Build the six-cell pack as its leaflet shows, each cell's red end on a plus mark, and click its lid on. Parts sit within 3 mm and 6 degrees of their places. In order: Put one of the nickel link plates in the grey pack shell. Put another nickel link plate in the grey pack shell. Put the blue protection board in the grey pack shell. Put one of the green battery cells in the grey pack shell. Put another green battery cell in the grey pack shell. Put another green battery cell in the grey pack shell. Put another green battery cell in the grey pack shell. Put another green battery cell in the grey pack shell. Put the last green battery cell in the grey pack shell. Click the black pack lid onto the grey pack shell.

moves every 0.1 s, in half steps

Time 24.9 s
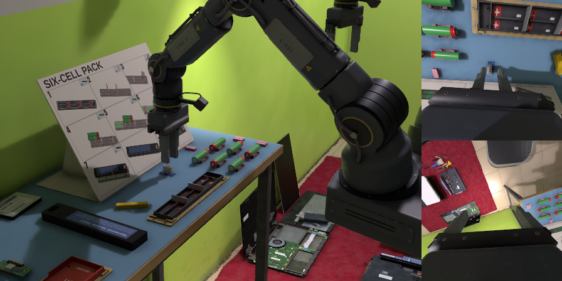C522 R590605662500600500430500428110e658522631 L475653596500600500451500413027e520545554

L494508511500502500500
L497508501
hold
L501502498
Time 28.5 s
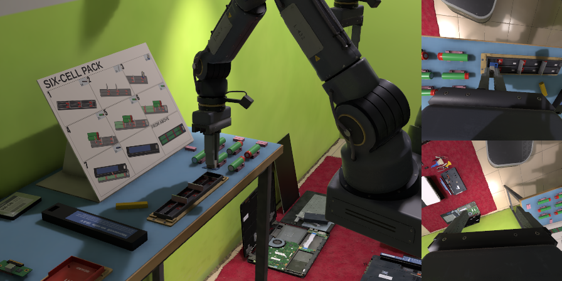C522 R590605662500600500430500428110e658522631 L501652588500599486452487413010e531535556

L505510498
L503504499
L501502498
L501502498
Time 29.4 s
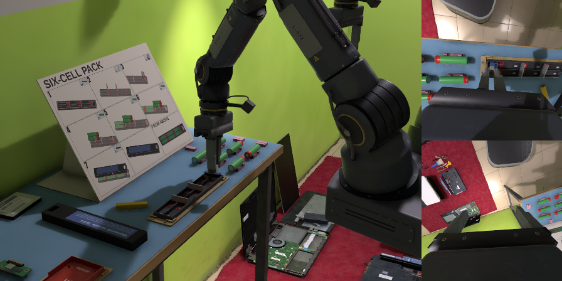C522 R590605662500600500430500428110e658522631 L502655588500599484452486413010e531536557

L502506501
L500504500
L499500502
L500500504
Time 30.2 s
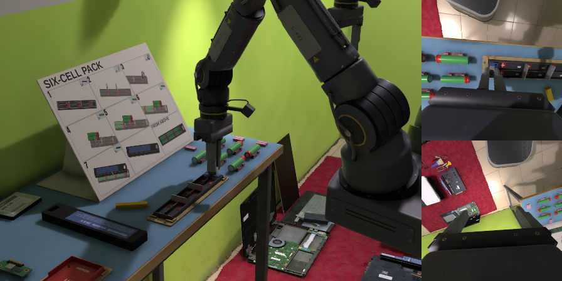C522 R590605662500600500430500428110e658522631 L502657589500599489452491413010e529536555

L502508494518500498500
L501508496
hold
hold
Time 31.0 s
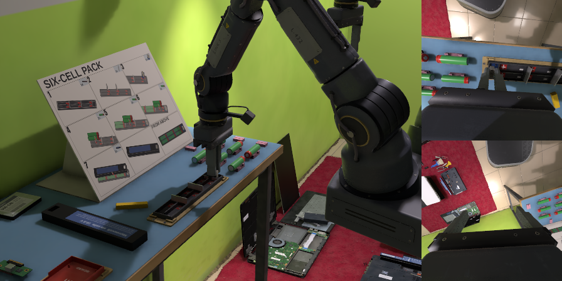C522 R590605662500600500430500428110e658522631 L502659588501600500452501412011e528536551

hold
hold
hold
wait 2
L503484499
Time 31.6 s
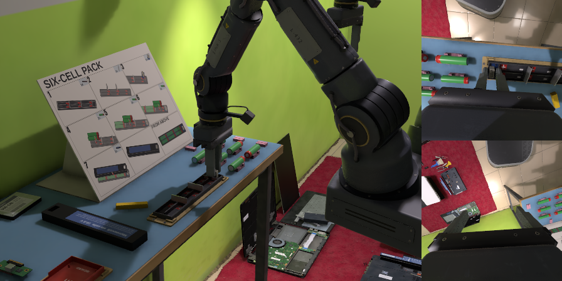C522 R590605662500600500430500428110e658522631 L502659588501600500452500412018e528536551

L504470501
L513468511502504501500
L520474520502514501516
L523484525500536500500
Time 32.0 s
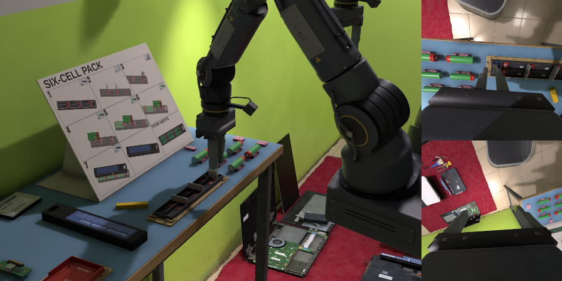C522 R590605662500600500430500428110e658522631 L504654590501600500450501413018e531533549

L521494523500556500500
L520500520500570500500
L520498520500576500500
L519498522502578501500
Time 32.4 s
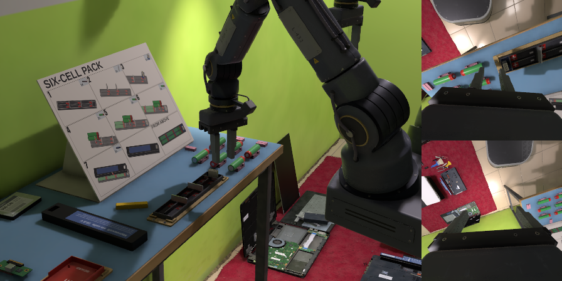C522 R590605662500600500430500428110e658522631 L509652595501600500415500448034e529534549

L519498522502578501500
L520500520500578500500
L520500520500578500500
L520500520502578501500
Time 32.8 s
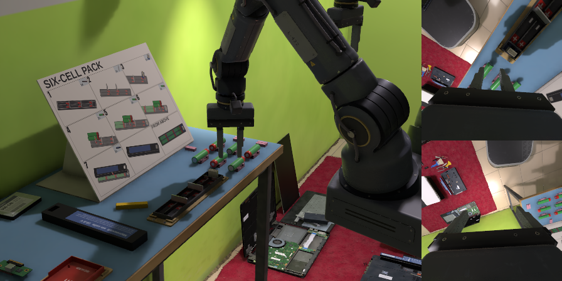C522 R590605662500600500430500428110e658522631 L513653600501600500400501504034e527536549

L520498520502572501500
L518500520500556500500
L515504516500538500500
L509508510500520500500
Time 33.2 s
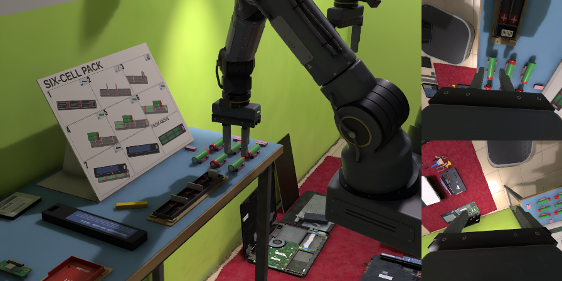C522 R590605662500600500430500428110e658522631 L517653605500600500411500545034e525538550

L504508501
L503506499
hold
L501500498
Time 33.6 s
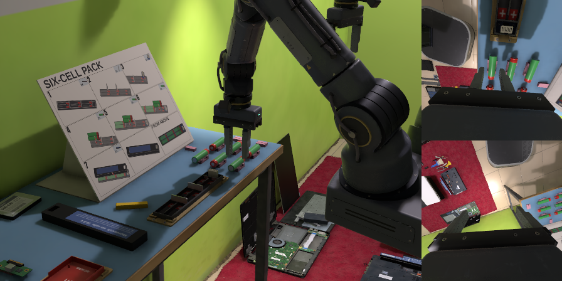C522 R590605662500600500430500428110e658522631 L517654605500600500412500548034e525539552

hold
L501500498
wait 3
L501510498
L501520498
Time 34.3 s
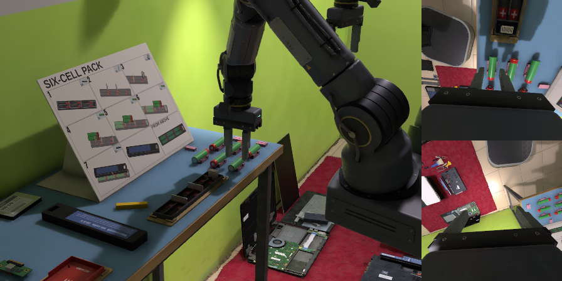C522 R590605662500600500430500428110e658522631 L517655605500600500412500547034e524539552

L501522498
L500518500
L503512499
L501506498
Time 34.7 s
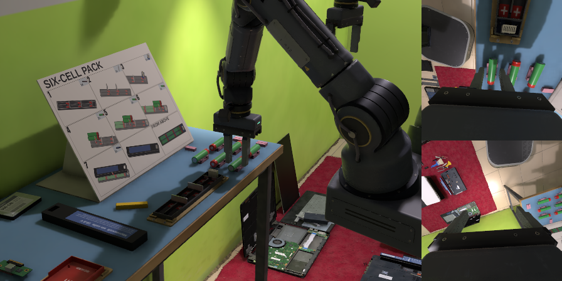C522 R590605662500600500430500428110e658522631 L517660605501600500412501547034e523541554

L501502498
hold
hold
L500498500500502500466
hold
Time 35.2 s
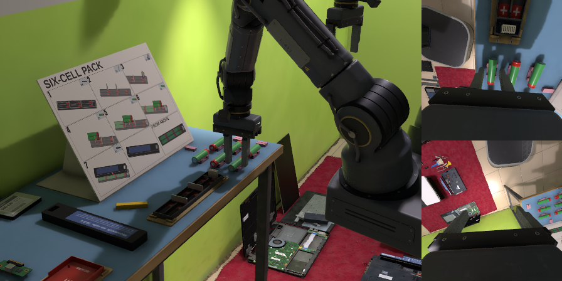C522 R590605662500600500430500428110e658522631 L517660605500600500412501548034e523542555

hold
hold
hold
hold
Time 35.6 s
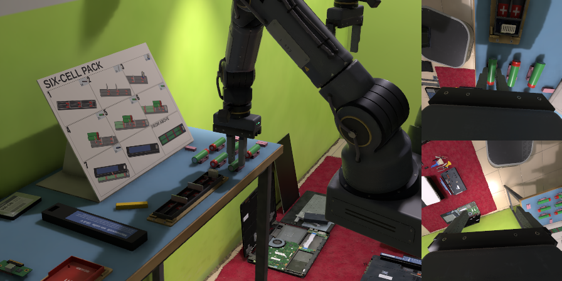C522 R590605662500600500430500428110e658522631 L517660605501600500412501548017e523542555

hold
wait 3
L501484496
L498468493
L484458475
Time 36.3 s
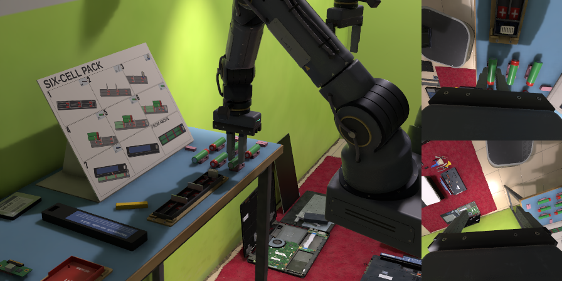C522 R590605662500600500430500428110e658522631 L517658605500600500412500548017e524540552

L471462453
L455474432499500502500
L448490421
L442496414497500503500
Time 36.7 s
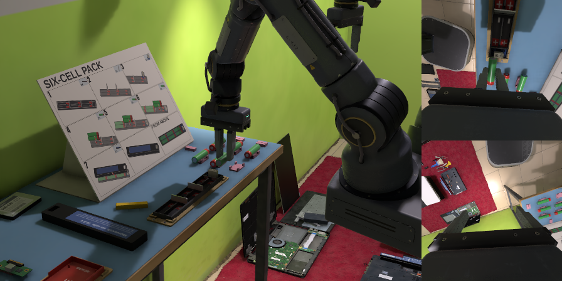C522 R590605662500600500430500428110e658522631 L509651594500600500412500548017e525536540

L442498414495500502500
L443498413495500502500
L443500413495500502500
L444500415
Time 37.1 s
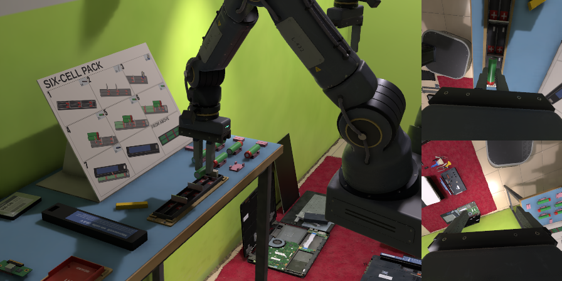C522 R590605662500600500430500428110e658522631 L495652574498600496412500548017e525535531

L440498414497500503500
L445498420497500503500
L451498426495500502500
L458498435495500502500
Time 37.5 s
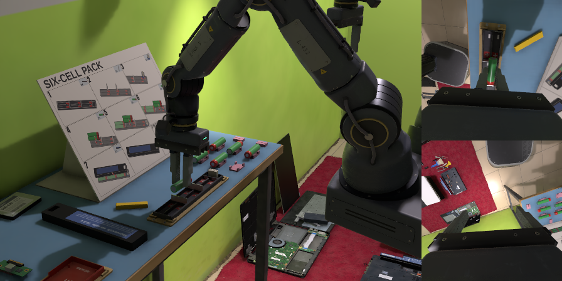C522 R590605662500600500430500428110e658522631 L483652556497600494412500548017e524536523

L468498449495500502500
L475498459
L483500472497500503500
L491504484
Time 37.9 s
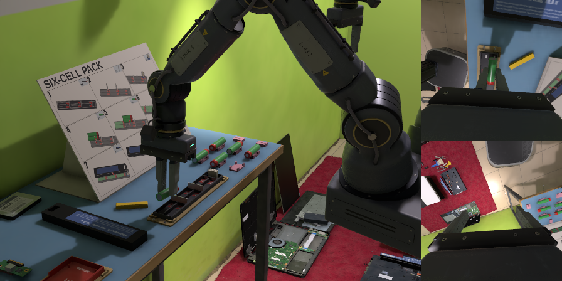C522 R590605662500600500430500428110e658522631 L477652547496600491412500548017e524537521

L500506496
L503504499
L502502501
hold
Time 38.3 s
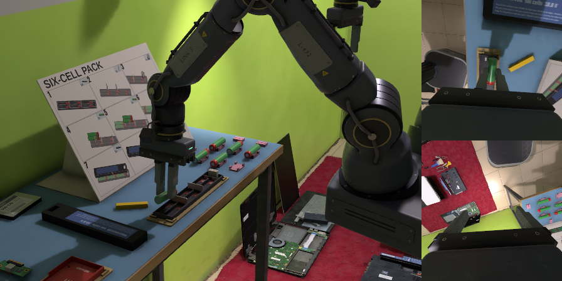C522 R590605662500600500430500428110e658522631 L477653547495599491412500548017e523537521

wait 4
L502498501
hold
hold
hold
L504508501
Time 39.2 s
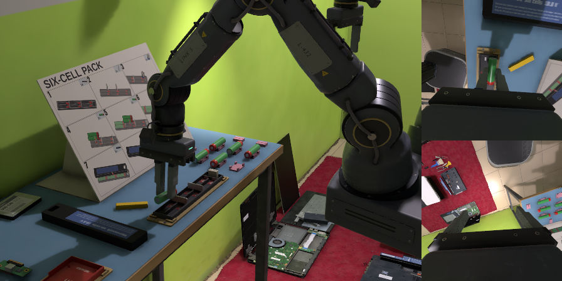C522 R590605662500600500430500428110e658522631 L476653547495599491412500548017e523537521

L504516501503500499500
L504518500
L503516499
L501512498
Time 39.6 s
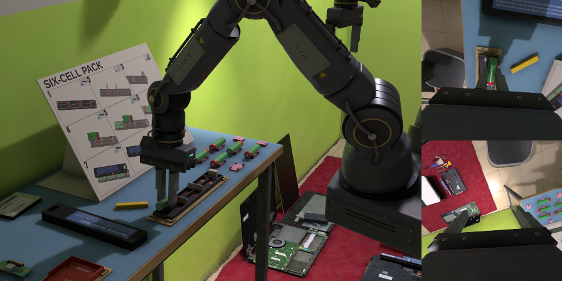C522 R590605662500600500430500428110e658522631 L477657547496600492412500548017e521539522

L500506500
L504502501
L505500504
L505502504505500498500
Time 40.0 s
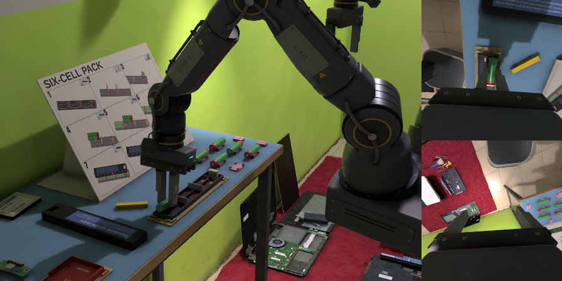C522 R590605662500600500430500428110e658522631 L477658548496600492412500548017e520540522

L502504501510500495500
L502506501513500494500
L503504499511500493500
L503500499508500496500
